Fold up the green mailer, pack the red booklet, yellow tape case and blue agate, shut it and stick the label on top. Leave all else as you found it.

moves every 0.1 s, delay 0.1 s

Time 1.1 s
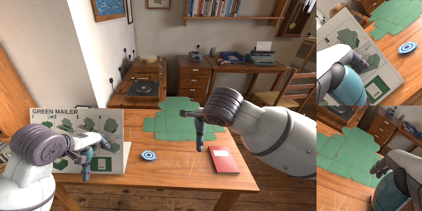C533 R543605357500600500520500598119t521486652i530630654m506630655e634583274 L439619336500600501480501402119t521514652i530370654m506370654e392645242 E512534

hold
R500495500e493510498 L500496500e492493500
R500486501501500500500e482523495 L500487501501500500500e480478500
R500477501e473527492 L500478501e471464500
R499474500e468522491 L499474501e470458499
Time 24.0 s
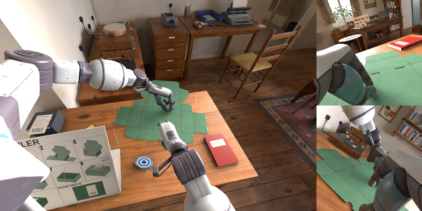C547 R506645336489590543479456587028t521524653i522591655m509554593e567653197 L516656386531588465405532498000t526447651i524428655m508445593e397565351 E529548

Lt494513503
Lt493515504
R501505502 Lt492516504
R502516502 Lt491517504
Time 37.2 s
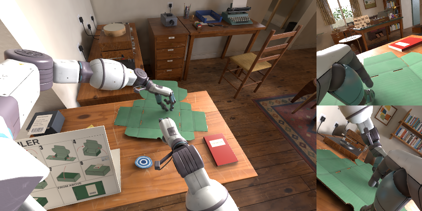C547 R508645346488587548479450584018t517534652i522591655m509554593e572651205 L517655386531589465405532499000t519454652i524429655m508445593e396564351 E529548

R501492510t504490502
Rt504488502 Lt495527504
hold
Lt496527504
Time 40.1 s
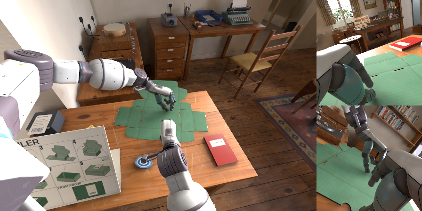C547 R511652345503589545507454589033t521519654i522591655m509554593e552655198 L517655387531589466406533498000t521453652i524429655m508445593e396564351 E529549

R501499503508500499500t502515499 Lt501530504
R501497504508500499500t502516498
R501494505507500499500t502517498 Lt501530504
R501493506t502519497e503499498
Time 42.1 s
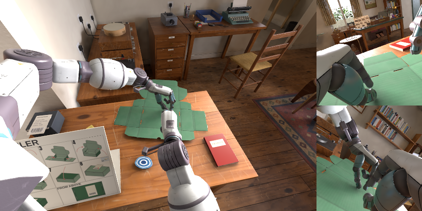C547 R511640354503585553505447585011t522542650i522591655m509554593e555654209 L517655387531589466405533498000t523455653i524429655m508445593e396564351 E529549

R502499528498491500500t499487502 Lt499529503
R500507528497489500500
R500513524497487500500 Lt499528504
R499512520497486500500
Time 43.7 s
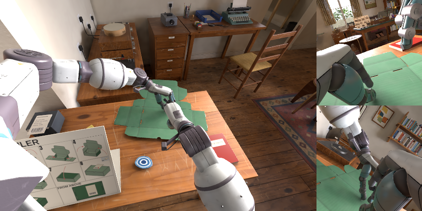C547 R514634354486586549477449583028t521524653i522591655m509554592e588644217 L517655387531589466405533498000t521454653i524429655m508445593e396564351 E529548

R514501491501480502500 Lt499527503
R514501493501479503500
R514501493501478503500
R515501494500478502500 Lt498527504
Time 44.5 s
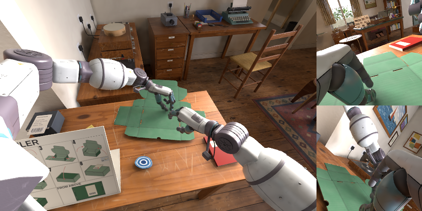C547 R522633346459583538441444559028t521524653i522591655m509554593e633606224 L516655387531589466405532498000t522454652i524429655m508445593e396564351 E529548

R511501497500484502500e502496501
R511501496500483502500e490515497
R512500495501481502500 Lt498526505
R512501494501480502500
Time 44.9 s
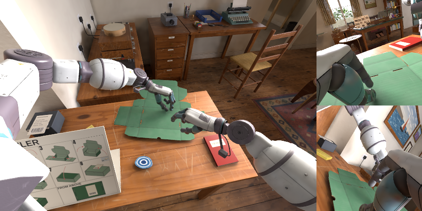C547 R526633343451582529431443544028t521524653i522591655m509554592e632608224 L516655387531589466405532498000t522454652i524429655m508445593e396564351 E529548

R512500495501479502500
R512501495501480502500
R512501496501481502500
R510501497500484502500
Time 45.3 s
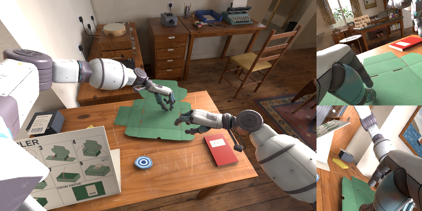C547 R530632339442580517423440522028t521524653i522591655m509554592e628611227 L516655387531589466405532498000t522454653i524429655m508445593e396564351 E529549

R508501498500487501500
R506502499500489500500
R505501500500492500500e499495511
R504501501499495500500
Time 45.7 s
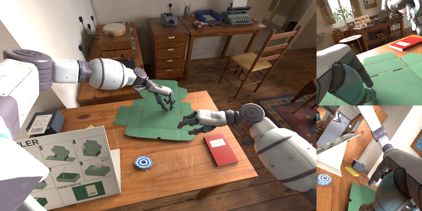C547 R533632337439579507422438508028t521524653i522591655m509554592e627610232 L516655387531589466405532498000t522454653i524429655m508445593e396564351 E529548

R502501501 Lt498527503
hold
hold
hold
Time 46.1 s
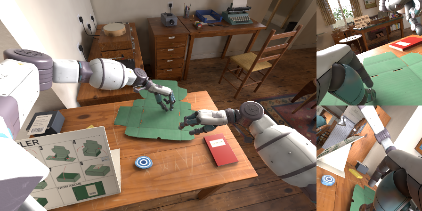C547 R534632337439579505421438506028t521524653i522591655m509554592e627609233 L516655387531589466405532498000t522454652i524429655m508445593e396564351 E529548

R496503502499504499500 Lt497526504
R492504502499510498500
R486505502498517497500
R482505502498522497500
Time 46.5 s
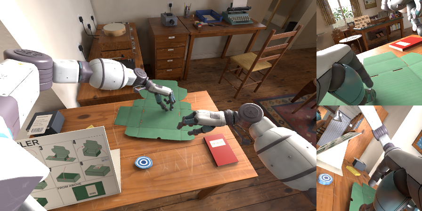C547 R531633337442581511421441517028t521524653i522591655m509554592e628610229 L516655387531589466405532498000t522454652i524429655m508445593e396564351 E529549

R477507503497526496500e513494479
R477507503497528496500e516487485
R480504503498525497500
R484503502499520498500
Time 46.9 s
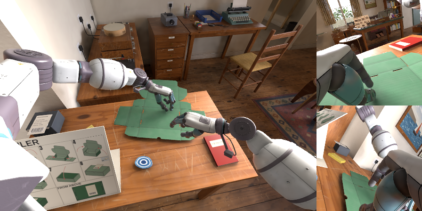C547 R522635338453584526429446546028t521524653i522591655m509554592e633606224 L516655387531589466405532498000t521454652i524429655m508445593e396564351 E529549

R485503503500516498500
R485504502499515498500e483526490
R483504503499517498500e465548482
R483504503499519498500e452557478
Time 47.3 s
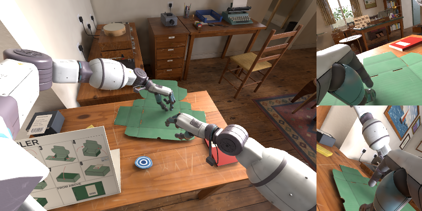C547 R516636339461586533439449561028t521524653i522591655m509554592e628614221 L516655387531589466405532498000t522454652i524429655m508445593e396564351 E529549

R483504504499521497500
R482506505498524496500
R481509505498527496500 Lt498526504
R484511503498530497500
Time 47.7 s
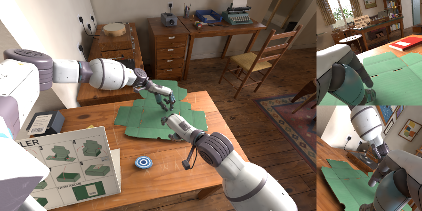C547 R510638341476588541459453578028t521524653i522591655m509554592e602637213 L516655387531589466405532498000t522454652i524429655m508445593e396564351 E529548

R489513501498531497500
R496516499499530498500
R500518499500528498500e430525474
R503522499500523498500e448515478
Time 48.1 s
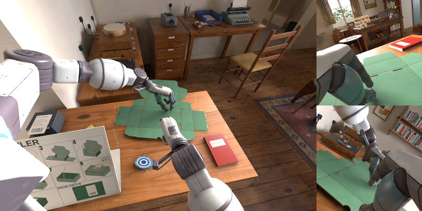C547 R508644340494589545492455589028t521524653i522591655m509554592e570652202 L517655387531589466405533498000t522454652i524429655m508445593e396564351 E529549

R503524501500518498500e458510482
R502524503500511499500
R500521503500506499500
R501513503
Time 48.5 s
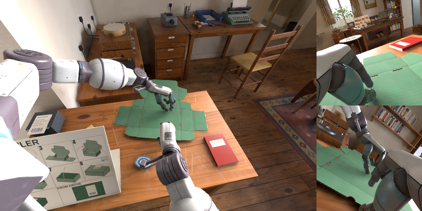C547 R509652340503589546507454589028t521524653i522591655m509554592e558654197 L516655387531589466405532498000t522454652i524429655m508445593e396564351 E529548

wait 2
R500502502
hold
R502502506
R505501512
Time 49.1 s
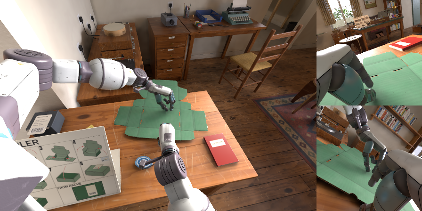C547 R509653341504589546507454589028t521524653i522591655m509554592e557655197 L516655387531589466405532498000t522454652i524429655m508445593e396564351 E529549

R506498515
R504493512501499500500 Lt498526505
R502488509502499500500
R502486510503500500500t500506500
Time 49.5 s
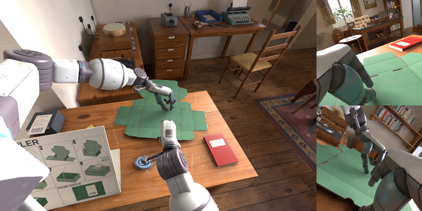C547 R511650345503588546506453588034t522519653i522591655m509554592e559654201 L516655387531589466405532498000t521453653i524429655m508445593e396564351 E529549

R502486513t500508500
R502488516t500510500e502498516 Lt499527503
R502492516t500514499
R502497512t500517499
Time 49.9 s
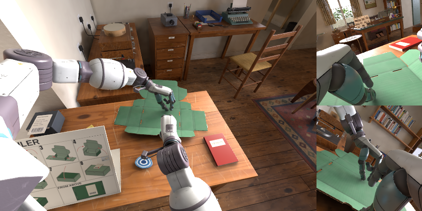C547 R511645349503588547507453588039t521513654i522591655m509554592e559654207 L517655387531589466405533498000t521454654i524429655m508445593e396564351 E529548

Rt500520498
Rt501523498
Rt501524497 Lt500527503
Rt501525497
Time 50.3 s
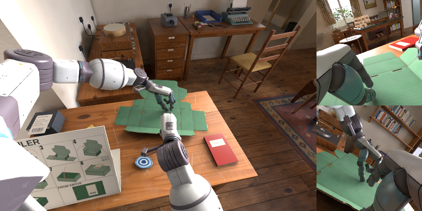C547 R511644349503588547507453588035t521517654i522591655m509554592e558654208 L516655387531589466405532498000t521454653i524429655m508445593e396564351 E529548

Rt502524496
Rt502523497
Rt502519497
hold
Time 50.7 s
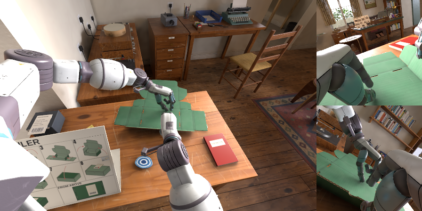C547 R511644349503588547507453588016t522536651i522591655m509554592e558654207 L516655387531589466405532498000t522454652i524429655m508445593e396564351 E529548

Rt501505499
Rt500501500
Rt500498501
R501499505t500496501
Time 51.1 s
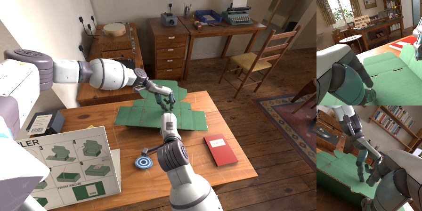C547 R511644350503588548507452587017t522536652i522591655m509554592e558654207 L516655387531589466405532498000t522454652i524429655m508445593e396564351 E529548

R501495509t500495501
R501493514500497500500t500495501
R501494518500495500500t500497501
R501497523500492500500
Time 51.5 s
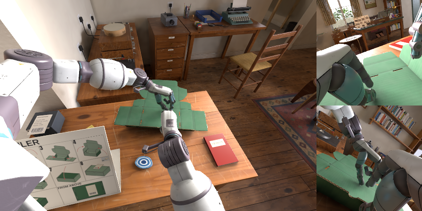C547 R511642354502588548504452588028t522525654i522591655m509554592e561653212 L517655387531589466405532498000t522454652i524429655m508445593e396564351 E529548

R501500528499491500500t500502500
R501502529498490500500 Lt499526504
R501503527499489500500
R500505523501488501500t500503499
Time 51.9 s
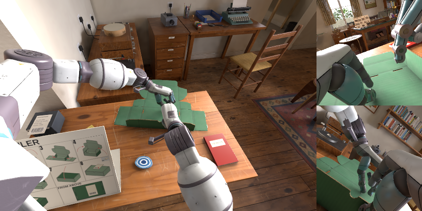C547 R511642363497589546492454588029t521523654i522591655m509554592e569649223 L516655387531589466405532498000t522454652i524429655m508445593e396564351 E529548

R500507522502488501500t500504499
R500509519503488501500e531487514
R500509517504489502500e530487510
R501509512504492502500t500507499e521492505
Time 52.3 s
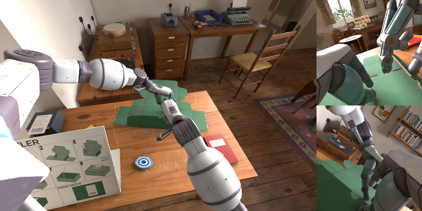C547 R510644370489587548479451584030t521522653i522591655m509554592e580644229 L516655387531589466405532498000t522454652i524429655m508445593e396564351 E529548

R501506508e509496501
R501501501t500510499
R500492494
R502485481501502500500t499509499
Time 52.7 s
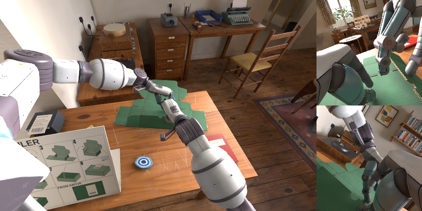C547 R511642369486586549477449583026t522526653i522591655m509554592e583643228 L516655387531589466405532498000t522454652i524429655m508445593e396564351 E529548

R505480469500505500500
R509481465499501500500
R512484469500494501500t499501500
R515492479501486501500t499499500
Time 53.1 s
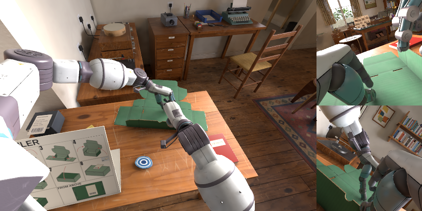C547 R513634356486586549477449583022t521530652i522591655m509554592e588643220 L517655387531589466405533498000t521454652i524429655m508445593e397564351 E529548

R515498486501482502500t500495501 Lt499526504
R514501491500480502500
R514501492500479503500
R513501493501478503500
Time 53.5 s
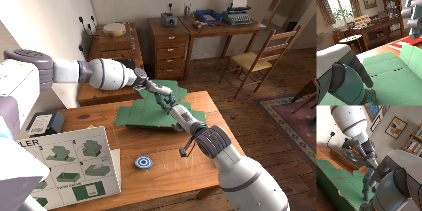C547 R518634351473585545458447574027t521526653i522591655m509554592e611630219 L516655387531589466405532498000t522454652i524429655m508445593e396564351 E529548

R514500493501478503500t500499500
R513500494500481503500e557434519
R512501495500484502500e546438520 Lt498526504
R510502496500486502500e533450517
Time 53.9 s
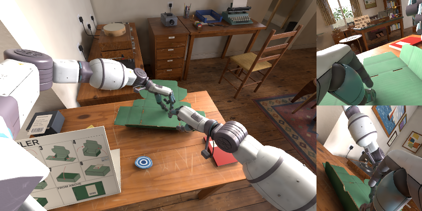C547 R522633347460583539442445560027t521525653i522591655m509554592e632606225 L516655387531589466405532498000t522454652i524429655m508445593e396564351 E529548

R510501497500487502500e520467511
R510500497499487502500e506490502
R509500496500486502500e494511496
R509501495500484502500e487521494
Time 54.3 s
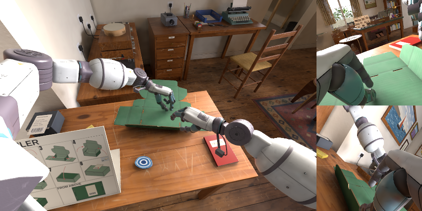C547 R525633345453582531433443548027t521525653i522591655m509554592e636600227 L516655387531589466405532498000t522454652i524429655m508445593e396564351 E529548

R510501494501481502500
R512500495501480502500
R512501495501480502500
R511501495501481502500
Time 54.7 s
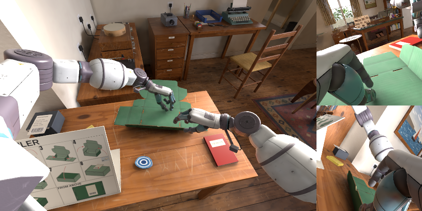C547 R529633341444580520425440528027t521525653i522591655m509554592e631607228 L516655387531589466405532498000t522454652i524429655m508445593e396564351 E529548

R511501495501482501500 Lt498525504
R509501496500484501500
R508501498500487500500e497496515
R505502499499491500500e499496512 Lt497525504
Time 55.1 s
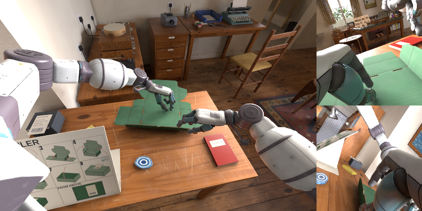C547 R533632338439579509422438510027t521525653i522591655m509554592e629607233 L516655387531589466405532498000t522454652i524429655m508445593e396564351 E529548

R504502500499494500500 Lt497524504
R503502500499496500500
hold
hold
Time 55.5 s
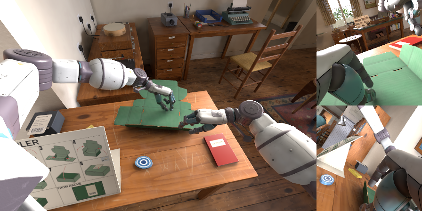C547 R534632338439579505421438506027t521525653i522591655m509554592e629607235 L516655387531589466405532498000t521454652i524429655m508445593e396564351 E529548

hold
R500502502500500500500 Lt497524504
R500505502
R500519501 Lt497523504
R501533503
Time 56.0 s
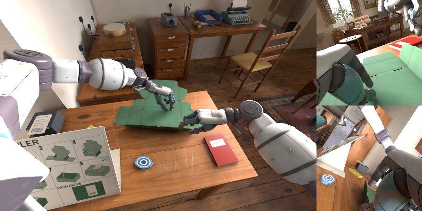C547 R533634338439579505421438505027t521525653i522591655m509554592e628608235 L516655387531589466405532498000t521454652i524429655m508445593e396564351 E529548

R502538509e488512504
R503531516e489507510
R507518518
R508508517
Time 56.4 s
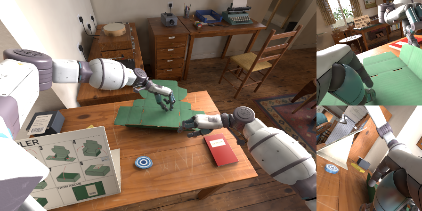C547 R535646342438579504422438506027t521525653i522591655m509554592e623611237 L516655387531589466405532498000t522453652i524429655m508445593e396564351 E529548

R509499518
R508496520
R504494523500500499500 Lt497523504
R500494525500500498500
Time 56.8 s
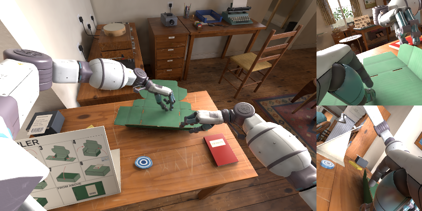C547 R538645349439579504421438506027t521525653i522591655m509554592e621610243 L516655387531589466405532498000t521453652i524429655m508445593e396564351 E529548

R494496526500500497500e493490524
R490497526499500497500
R485497525t499500500
R481499522500500499500 Lt497522504
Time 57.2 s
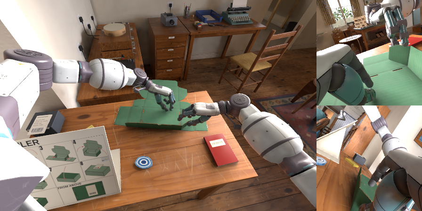C547 R534643358441581504420441506028t522524653i522591655m509554592e617607253 L516655387531589466405532498000t521453652i524429655m508445593e396564351 E529548

R478501518
R475502514e488501514
R472505507e489503510
R472507502t499501499e491505504
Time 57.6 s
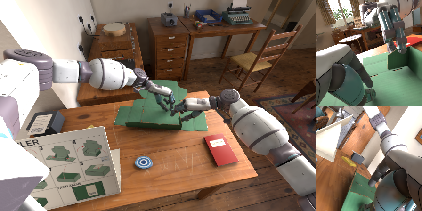C547 R524643363442581504419441506029t521524653i522591655m509554592e612607259 L516655387531589466405532498000t521453652i524429655m508445593e396564351 E529548

R474509495
R478509492t499502500
R483509490
R488508490t500501500
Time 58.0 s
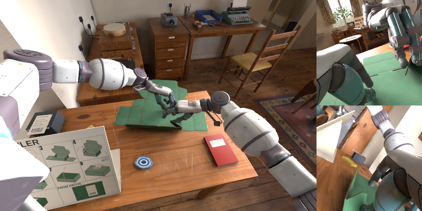C547 R515646360442581504419442505027t520525653i522591655m509554592e609611259 L516655387531589466405532498000t521453652i524429655m508445593e396564351 E529548

R494507492
R497503494t501500500
R501494497
R503483498e510492499
